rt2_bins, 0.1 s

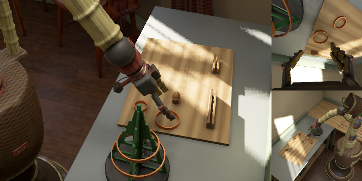R 529 364 123, 32 42 -85, -80 60 0, 106. Camera 969 -324 963, -46 55 -70, 76 65 1

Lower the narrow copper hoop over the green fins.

0 125 131 120 129 128 126 50
